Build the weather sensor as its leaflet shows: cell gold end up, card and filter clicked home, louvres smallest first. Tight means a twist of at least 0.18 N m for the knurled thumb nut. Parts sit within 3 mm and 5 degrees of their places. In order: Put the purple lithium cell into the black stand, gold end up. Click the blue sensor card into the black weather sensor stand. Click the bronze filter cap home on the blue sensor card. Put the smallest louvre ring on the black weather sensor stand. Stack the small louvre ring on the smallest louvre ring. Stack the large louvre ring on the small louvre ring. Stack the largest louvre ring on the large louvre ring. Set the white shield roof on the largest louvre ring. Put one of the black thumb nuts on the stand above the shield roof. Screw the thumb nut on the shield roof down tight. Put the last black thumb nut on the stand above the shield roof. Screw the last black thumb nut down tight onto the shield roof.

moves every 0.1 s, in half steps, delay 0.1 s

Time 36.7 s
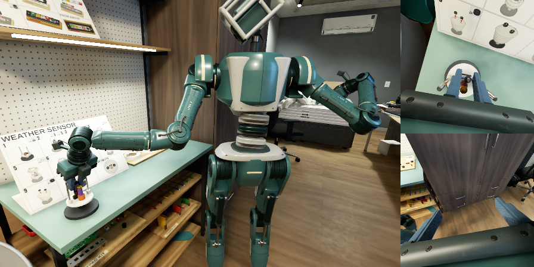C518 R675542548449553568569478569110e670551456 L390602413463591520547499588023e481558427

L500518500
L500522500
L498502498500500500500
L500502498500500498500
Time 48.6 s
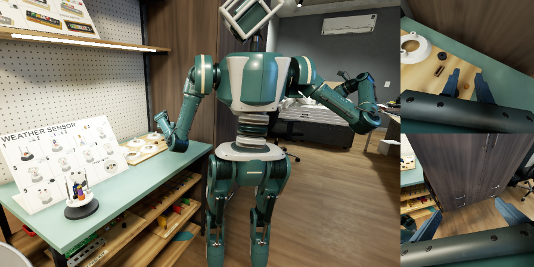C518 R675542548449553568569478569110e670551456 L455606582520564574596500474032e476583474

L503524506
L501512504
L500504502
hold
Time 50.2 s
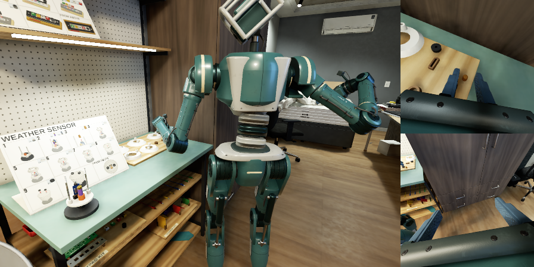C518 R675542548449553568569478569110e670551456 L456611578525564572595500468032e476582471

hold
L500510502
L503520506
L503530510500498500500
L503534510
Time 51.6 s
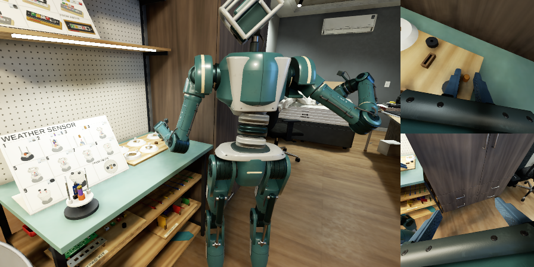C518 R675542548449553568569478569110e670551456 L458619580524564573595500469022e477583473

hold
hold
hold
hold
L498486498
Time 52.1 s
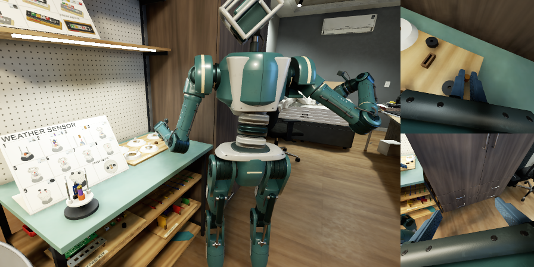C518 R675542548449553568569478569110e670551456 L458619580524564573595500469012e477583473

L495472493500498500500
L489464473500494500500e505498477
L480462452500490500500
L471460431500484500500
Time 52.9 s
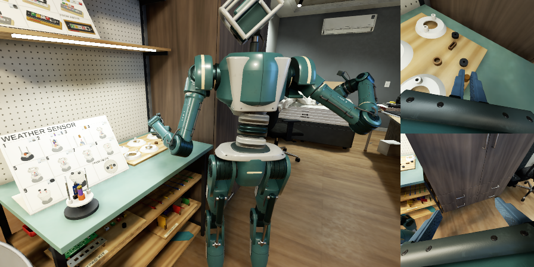C518 R675542548449553568569478569110e670551456 L447604557511564576599500486012e481579455

L454474405502476500500
L454476405502476500500
L451476403502476500500
L452476405502478500500e535474457
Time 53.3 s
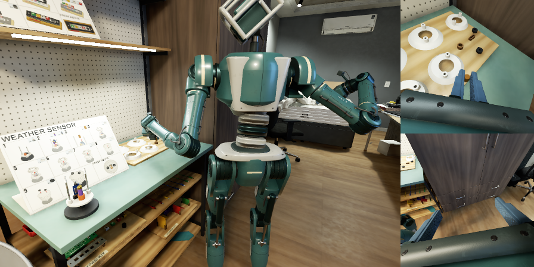C518 R675542548449553568569478569110e670551456 L437599536497563578600500504012e489573441

L449478404502476500500
L450480406502476500500
L452480405502476502500
L451482403502476502500
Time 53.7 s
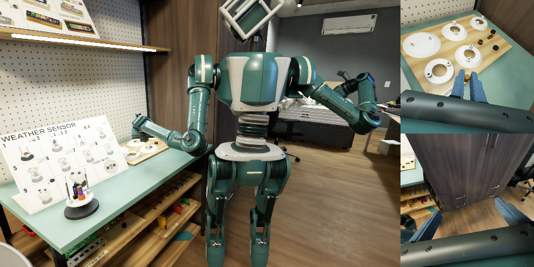C518 R675542548449553568569478569110e670551456 L426594515483562577598500521012e496567432

L449482402502474502500
L449482404502474502500
L451484401502474500500e517486488
L451484401502474500500
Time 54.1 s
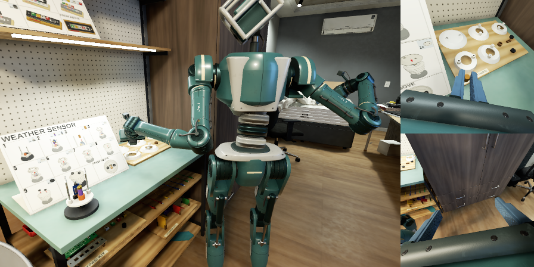C518 R675542548449553568569478569110e670551456 L415590494468560573592500540012e502562427

L453484401500474502500
L453486399500474502500
L455486399500474500500
L456488397500474500500
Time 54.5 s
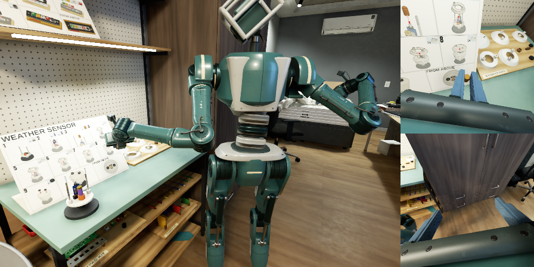C518 R675542548449553568569478569110e670551456 L405586472454560566582500557012e503559424

L460490396500474500500e495492495
L464490394500474500500e493510507
L468494393498474498500e488506504
L472498393498474498500e489492493
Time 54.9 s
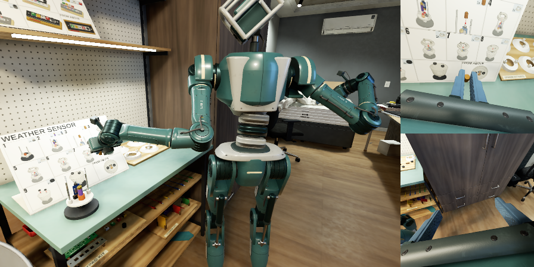C518 R675542548449553568569478569110e670551456 L396584448443560556570499572012e502558423

L476500390496474499500e488484487
L480504392496476497500e486484488
L485510397495478495500
L491520416498480496500
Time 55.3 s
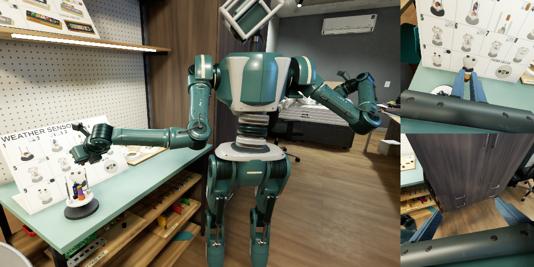C518 R675542548449553568569478569110e670551456 L391585425435562544556500583012e499555421

L494526438498486496500
L498528466498492498500
L500524488
L502514498
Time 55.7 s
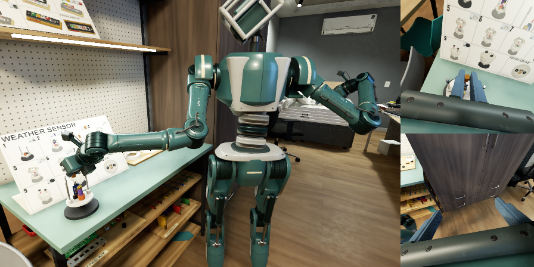C518 R675542548449553568569478569110e670551456 L390590413433564537548500588012e497554420

L500504500
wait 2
L502500500
L502502500
L502504500
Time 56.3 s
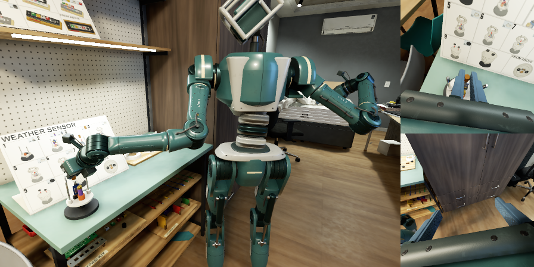C518 R675542548449553568569478569110e670551456 L390591413433564537548500588012e497554420

L502506500
L502506500
L500508500
L500510500
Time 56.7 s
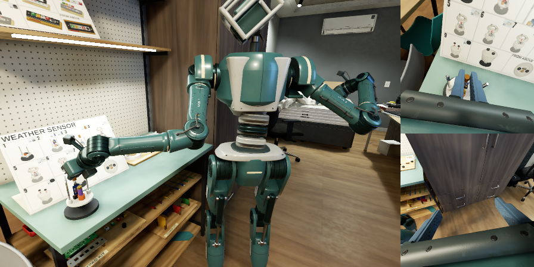C518 R675542548449553568569478569110e670551456 L390592413433564537548500588012e497555421

L500510500
L500510500
L500510502
L500512502
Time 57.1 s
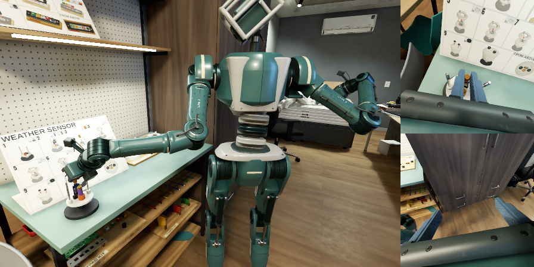C518 R675542548449553568569478569110e670551456 L390594413433564537548500588012e497555421

L500512500
L500512500
L500516500
L500520500
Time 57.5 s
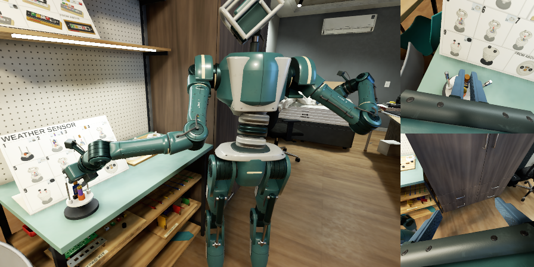C518 R675542548449553568569478569110e670551456 L390595413432564537548501588012e496556422

L500524500
L502528500
L502528500
L500502500
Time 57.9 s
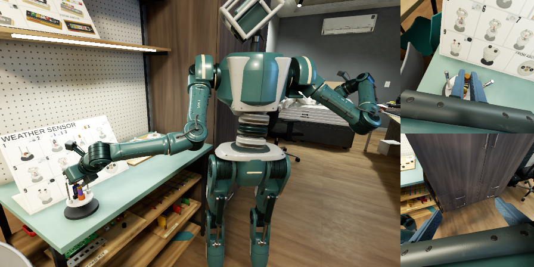C518 R675542548449553568569479569110e670551456 L390596413431563537548501588012e496557422

L500498500499500496500
hold
hold
hold
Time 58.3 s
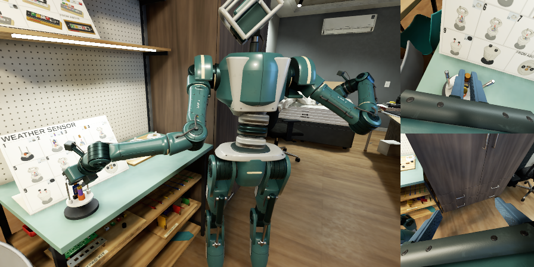C518 R675542548449553568569478569110e670551456 L390597413432564537548500588012e496556422

hold
L502498500500500498500
hold
L500500500500500500500
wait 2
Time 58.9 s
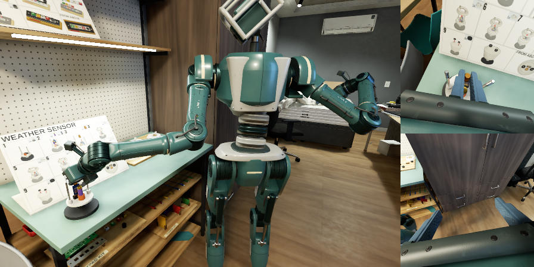C518 R675542548449553568569478569110e670551456 L390597413433564537548500588012e496556422

hold
hold
hold
L502500500500500500512
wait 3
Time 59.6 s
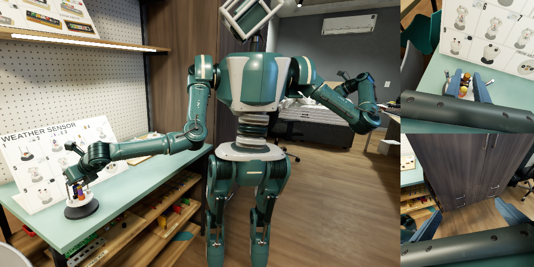C518 R675542548449553568569478569110e670551456 L390597413433564537548500588024e496556422

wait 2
L502498500
L507492495
L515486490
L525476487
L530472484
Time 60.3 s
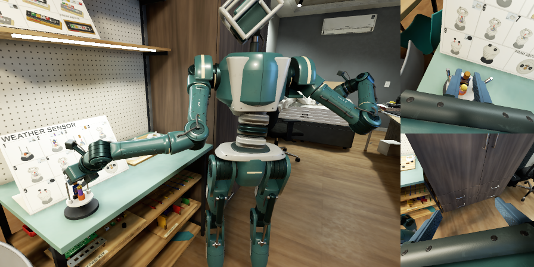C518 R675542548449553568569478569110e670551456 L392595412433564537548500588024e498555421

L528474484
L521482489
L509490495
hold
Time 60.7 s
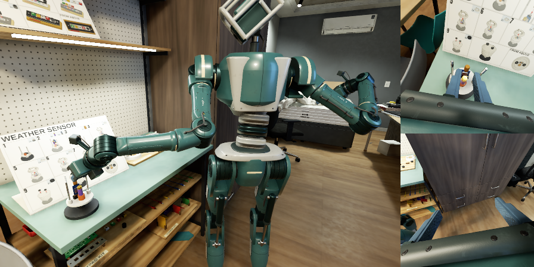C518 R675542548449553568569478569110e670551456 L398590409433564537548500588024e503553420

hold
L502492512500498498540e503510508
L505484526500498498540e510518513
L509476541500498498540e521512509
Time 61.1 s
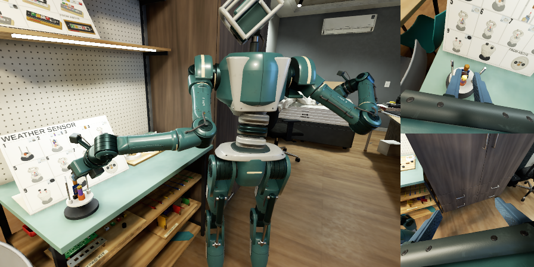C518 R675542548449553568569478569110e670551456 L398589410433565536547500588026e504553420

L511468555498496498540e524514513
L515462573497496494540e526518517
L520462590497496492540e523520519
L521464598497494492536e520510512
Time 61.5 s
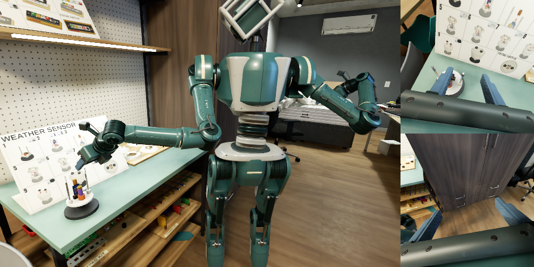C518 R675542548449553568569478569110e670551456 L401582422434567534545500589062e509557423

L521470600497494490500e516496500
L523476602495496489500e502498500
L523484602495496489500e485518512
L522490606496496488500e471532522
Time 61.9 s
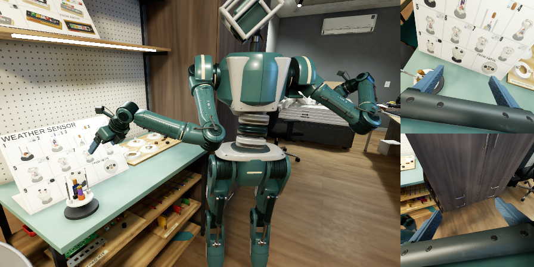C518 R675542548449553568569478569110e670551456 L406575444437573528541500591098e512558424

L522494606496498486500e460528519
L522500606494498487500
L519506604494498487500
L517512605496498486500
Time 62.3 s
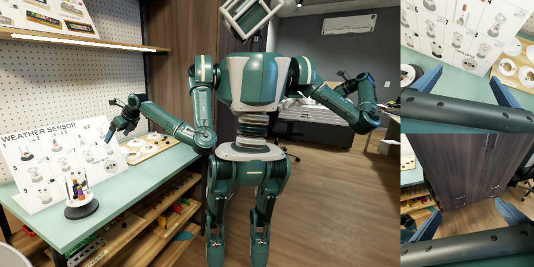C518 R675542548449553568569478569110e670551456 L411574467443579523539501592098e504564429

L518516607496498486500e422512518
L515522605494500487500e419512527
L513528603494502487500e418514537
L505536604496502488500e415502531
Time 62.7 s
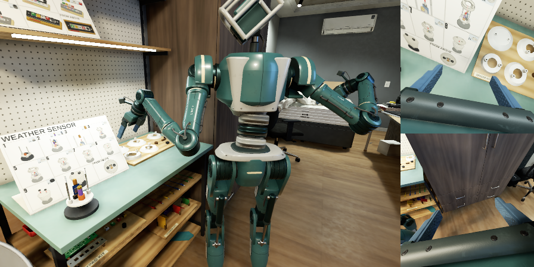C518 R675542548449553568569478569110e670551456 L415578490451585519537501593098e488567433

L499542601497504492500e414488523
L488552592499508496500e428486523
L476560584502510502500e453500530
L464570567505514507500
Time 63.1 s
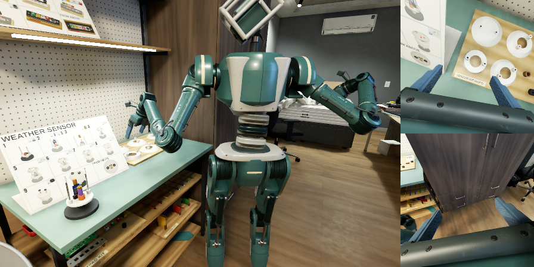C518 R675542548449553568569478569110e670551456 L415587512457588518540501592098e470566440

L458574552507516511500
L463568529507512511500
L471558512505508509500
L482544502505506505500
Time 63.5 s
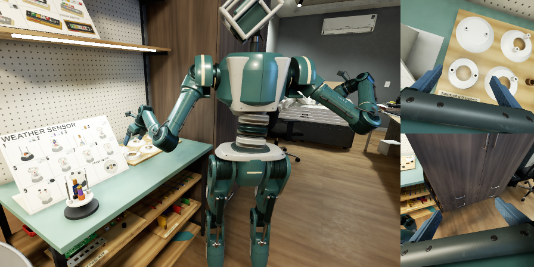C518 R675542548449553568569478569110e670551456 L407602524453585525548501587098e468569445

L492528501
L498514500
hold
hold
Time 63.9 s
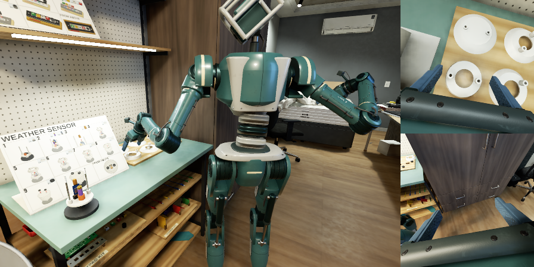C518 R675542548449553568569478569110e670551456 L404609524452583528551500586098e470570445

hold
L500510498
L500520498
L500530500
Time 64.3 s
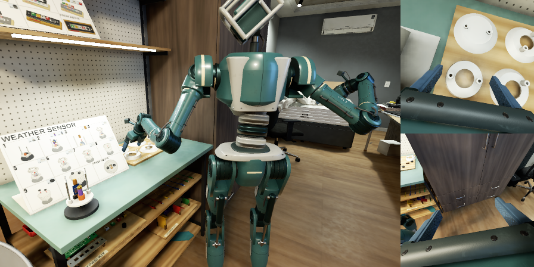C518 R675542548449553568569478569110e670551456 L404610524452583528551500586098e470570445

L500532500
L500526500
L500516498
hold
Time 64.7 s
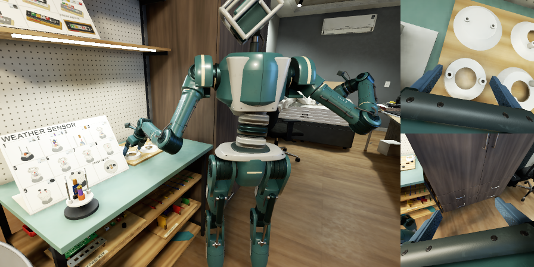C518 R675542548449553568569478569110e670551456 L404616524452583528551500586098e472571446

L500502500
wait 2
L500500500500500500460
L500500500500500500460
L500500500500500500460
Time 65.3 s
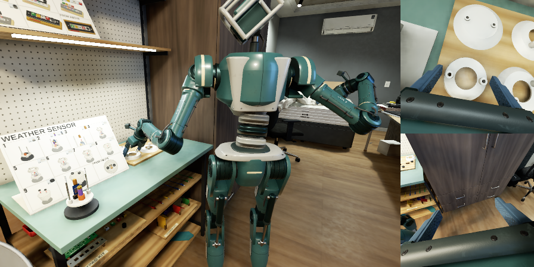C518 R675542548449553568569478569110e670551456 L404617524452583528551500586098e472571446

L500500500500500500460
L500500500500500500490
L500500500500500500490
L500500500500500500490
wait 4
L500486500
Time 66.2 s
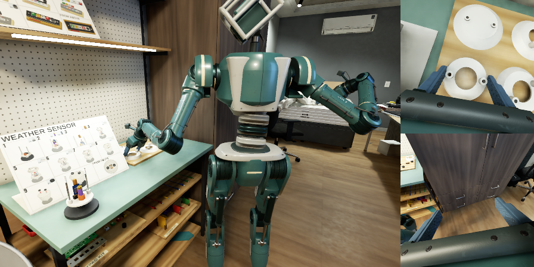C518 R675542548449553568569478569110e670551456 L404617524452583528551500586083e472571446

L504470498
L517456492497498494500
L530444482492494487500
L544434468490490481500
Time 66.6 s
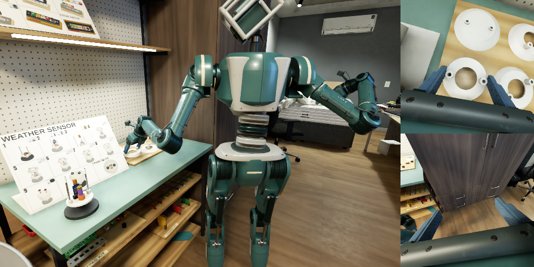C518 R675542548449553568569478569110e670551456 L406611523453584527550500586083e471570444

L552428451487490475500
L548430433487490475500
L536436419489492477500
L519448409492494483500
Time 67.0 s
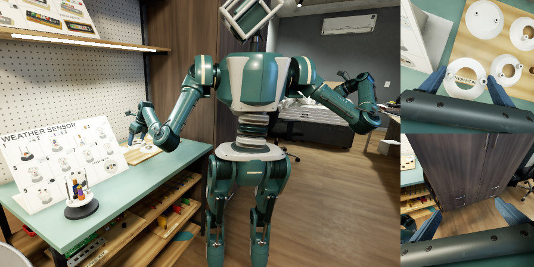C518 R675542548449553568569478569110e670551456 L416596513465592517544500590083e469566440

L504454403495496489500
L489462401497498494500
L481468396
L475474396
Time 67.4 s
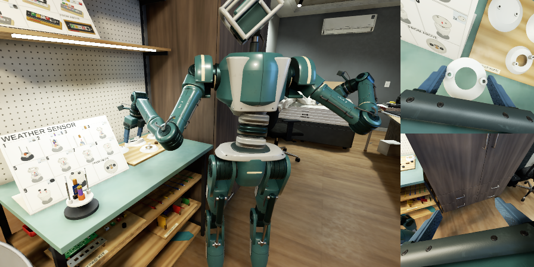C518 R675542548449553568569478569110e670551456 L417586492473596512541500591083e475560430

L473476397500500502500
L469478397501502504500e539482475
L467480399503502506500e533504494
L467484399503502508500e530506498
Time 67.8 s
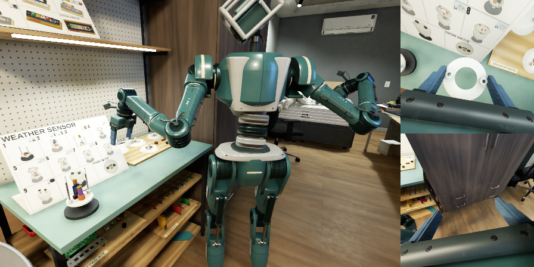C518 R675542548449553568569478569110e670551456 L411580470472595513542500591083e484554422

L467488399503502510500e525498493
L465488400504502512500e514506502
L467490399505502511500e509508505
L469492397506504513500e508496497
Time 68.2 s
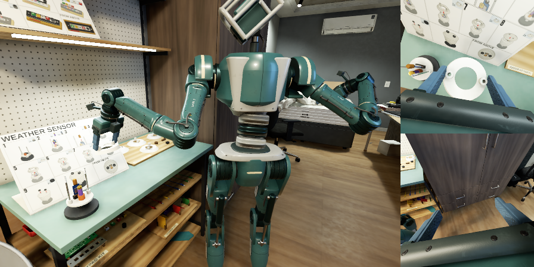C518 R675542548449553568569478569110e670551456 L403577447466593517544500590083e489555422

L469494399506504515500e505490491
L471500401506504517500e501490492
L472506407506502515500e497492494
L478514422506502513500e494496499
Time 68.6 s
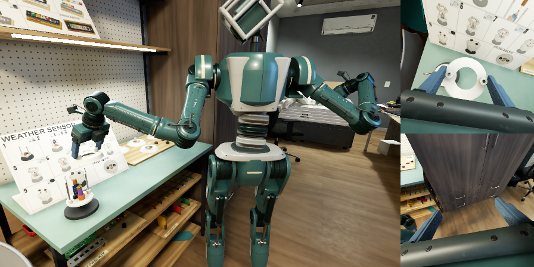C518 R675542548449553568569478569110e670551456 L397576425457587523547499588083e490554421

L485522443505502511500
L490524469
L496522488500500502500
L500512498
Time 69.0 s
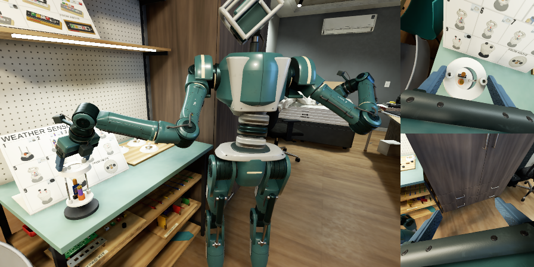C518 R675542548449553568569478569110e670551456 L393580412451583527548500588083e488553421

hold
L500500500
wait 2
L500502500498500500500
L500504500
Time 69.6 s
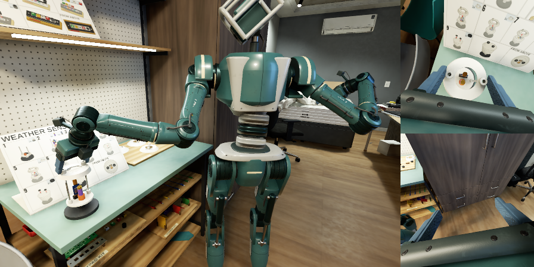C518 R675542548449553568569478569110e670551456 L393581412451583527548500588083e488554421

L500504500
L500504500
L500506500
L500508500
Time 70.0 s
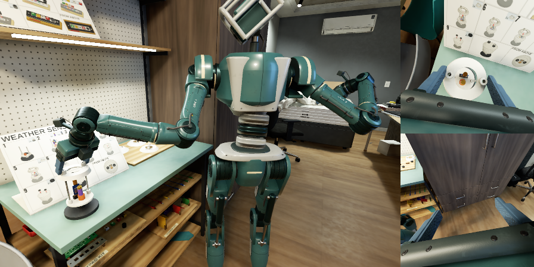C518 R675542548449553568569478569110e670551456 L393582412451583526548501588083e488554421

L500510500
L500510500
L500510500
L500508500
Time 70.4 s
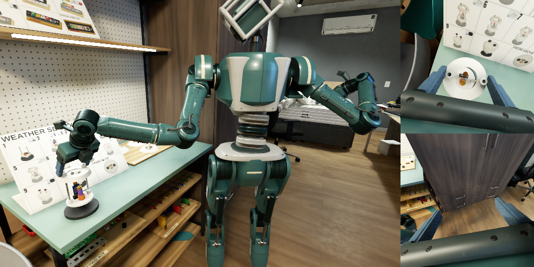C518 R675542548449553568569478569110e670551456 L393584412451583526548501588083e489555422

hold
L500502500
hold
hold
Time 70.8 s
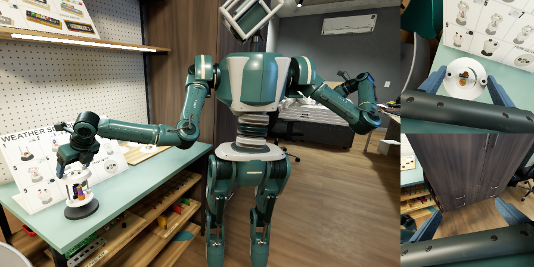C518 R675542548449553568569478569110e670551456 L393585412451583526548501588083e489555422

L500508500
L500518500
L500530500
L500536500
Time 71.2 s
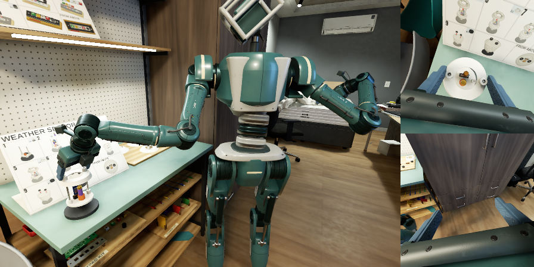C518 R675542548449553568569478569110e670551456 L393588412451583526548501588083e489556422

L500540500e498518514
L500542502
L500542500
L500542500
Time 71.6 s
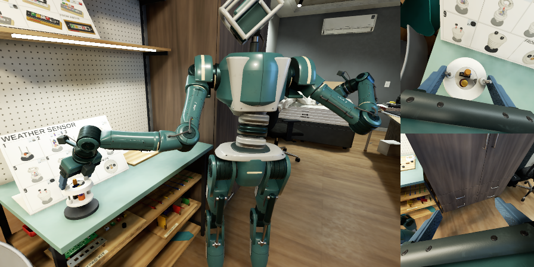C518 R675542548449553568569478569110e670551456 L393597412451583526548501588083e489559425

L500538500
L500530500
L500522500
L500514500
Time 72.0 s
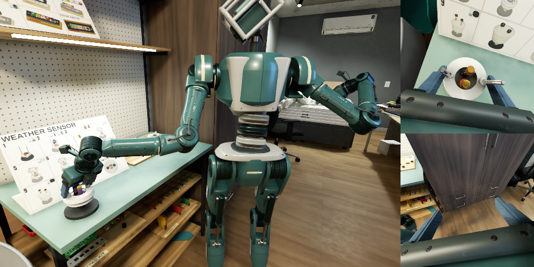C518 R675542548449553568569478569110e670551456 L393605412451583526548501588083e488561427

hold
L500502500
hold
hold
L500500500500500500515
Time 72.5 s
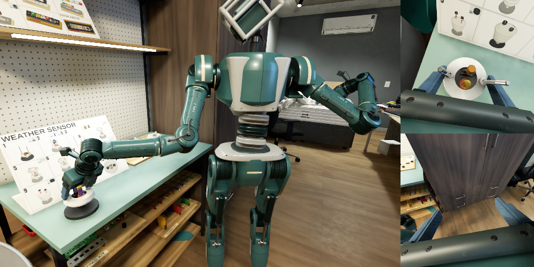C518 R675542548449553568569478569110e670551456 L392606412451583526548501588083e488561427

hold
hold
hold
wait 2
L508488497
